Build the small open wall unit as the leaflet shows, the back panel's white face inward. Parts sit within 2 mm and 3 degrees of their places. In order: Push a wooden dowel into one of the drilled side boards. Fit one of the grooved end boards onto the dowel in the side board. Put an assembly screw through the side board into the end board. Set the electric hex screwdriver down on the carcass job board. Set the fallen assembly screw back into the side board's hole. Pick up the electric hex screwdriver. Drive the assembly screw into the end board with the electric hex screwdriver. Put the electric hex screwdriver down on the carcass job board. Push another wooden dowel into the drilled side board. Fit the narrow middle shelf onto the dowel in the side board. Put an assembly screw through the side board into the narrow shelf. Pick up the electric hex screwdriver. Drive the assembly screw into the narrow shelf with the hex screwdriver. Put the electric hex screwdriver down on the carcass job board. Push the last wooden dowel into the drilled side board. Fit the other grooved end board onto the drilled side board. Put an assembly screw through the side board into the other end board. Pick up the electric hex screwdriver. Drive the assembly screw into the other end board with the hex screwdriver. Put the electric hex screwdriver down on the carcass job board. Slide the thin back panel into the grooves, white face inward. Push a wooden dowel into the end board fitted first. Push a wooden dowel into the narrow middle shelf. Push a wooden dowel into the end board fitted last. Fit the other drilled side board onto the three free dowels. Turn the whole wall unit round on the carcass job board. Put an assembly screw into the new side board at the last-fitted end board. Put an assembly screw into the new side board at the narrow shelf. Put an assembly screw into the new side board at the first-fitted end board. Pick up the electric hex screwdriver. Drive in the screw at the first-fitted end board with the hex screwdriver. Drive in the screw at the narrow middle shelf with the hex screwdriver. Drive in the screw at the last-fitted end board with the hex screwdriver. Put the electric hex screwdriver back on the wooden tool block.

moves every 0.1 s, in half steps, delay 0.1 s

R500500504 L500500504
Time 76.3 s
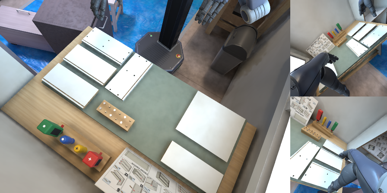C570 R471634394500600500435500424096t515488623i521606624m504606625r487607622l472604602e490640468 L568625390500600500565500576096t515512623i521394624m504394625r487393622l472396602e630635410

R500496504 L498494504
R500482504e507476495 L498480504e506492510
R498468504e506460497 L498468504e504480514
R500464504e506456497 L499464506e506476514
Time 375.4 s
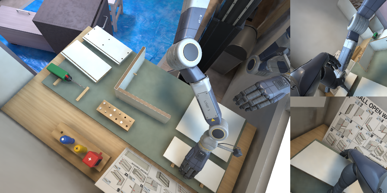C570 R567701243509599489443496418096t515482620i521610622m504612622r488610620l472607600e537617330 L592636298453585477580552529033t515477624i521429625m504429625r487429622l473426609e650670356

Rt500505503i500492503m500495503r500496502l500494503
Rt500505502i500497501m500495502r500495501l500495503
Rt500502501m500495502r500495501l500498501
Rt501501499m500495500r500494500
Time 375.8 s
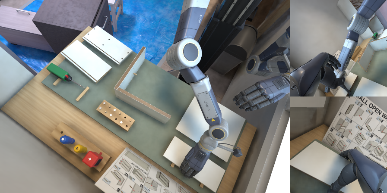C570 R567701243509599489443496418096t514483621i521607623m504606625r488605621l472602604e537617330 L592636298453585477580552529033t515477624i521429625m504429625r487429622l473426609e650670356

R501500503i500499500m500495500r500499500
Rt500509503i500498501m500499500r500499500l500499501
Rt499518506i500494502m500499501r500498501
Rt499525506i500490503m500496501r500496501
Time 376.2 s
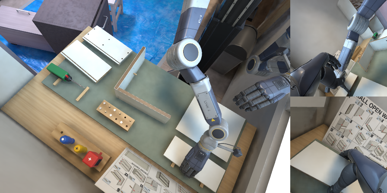C570 R567701244509599489443496418096t515485622i521607624m504604625r488604621l472602604e537617330 L592636298453585477580552529033t515477624i521429625m504429625r487429622l473426609e650670356

Rt500525505i499488503m500494501
hold
Rm500493501
Rt499524505i500489503
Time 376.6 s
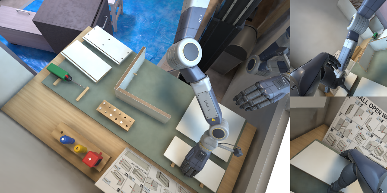C570 R567701244509599490443497418096t515486622i521606624m504604625r488604621l472601604e537617330 L592636298453585477580552529033t515477624i521429625m504429625r487429622l473426609e650670356

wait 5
R497500501
R497498501
R497494501
R497492501t498524505m501494501
R499492502
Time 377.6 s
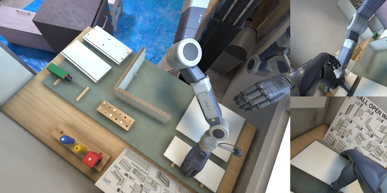C570 R567700244509599490443497418096t515486622i521606624m504604625r488604621l472601604e537617330 L592636298453585477580552529033t515477624i521429625m504429625r487429622l473426609e650670356

hold
hold
hold
hold
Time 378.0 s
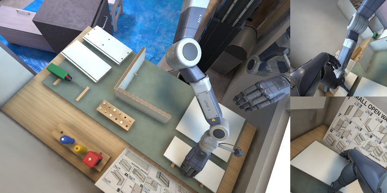C570 R567699243509599489443496418096t514487623i521606624m504605626r488604621l472601604e537617330 L592636298453585477580552529033t515477624i521429625m504429625r487429622l473426609e650670356

hold
Rt499521504m500493501r500495501
hold
R501496503
hold
R499494502
hold
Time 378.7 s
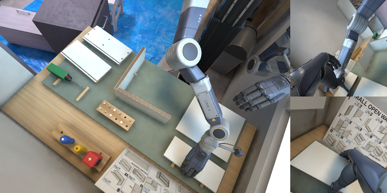C570 R567699243509599489443496418096t514487623i521605624m504604626r487604621l472601604e537617330 L592636298453585477580552529033t515477624i521429625m504429625r487429622l473426609e650670356

R498494504
R500494504
hold
R501496503
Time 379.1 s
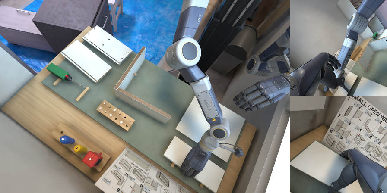C570 R567699243509599489443496418096t514488623i521605624m504604626r487604621l472601604e536616330 L592636298453585477580552529033t515477624i521429625m504429625r487429622l473426609e650670356

R501496503
hold
hold
R500498504t500523504i500488503m500489500r501495501l500499501
R500502504t500523504i500487503m500489500r501495501l500496502
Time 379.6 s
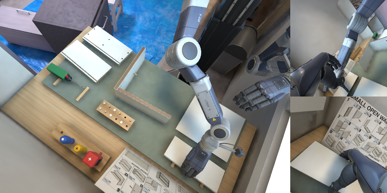C570 R567697243509599489443496418096t514492624i521602625m504602626r488602622l472601604e536615330 L592636299453585477580553529033t515477624i521429625m504429625r487429622l473426609e650669356

Rt502521503i500489503r500498500l500496502
Rt502519502l500496502
Ri499491501r499499500
Rr500498500
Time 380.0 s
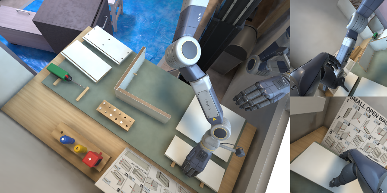C570 R567697243509599489443496418080t515503627i521597627m504597626r488599622l472596607e536615330 L592636299453585477580553529033t515477624i521429625m504429625r487429622l473426609e650669356

hold
Ri500492501r500499500
Rt501505500i500499500m500501499r500504499l500505498
Rt500487496i500511496m500512497r500511497l500509495
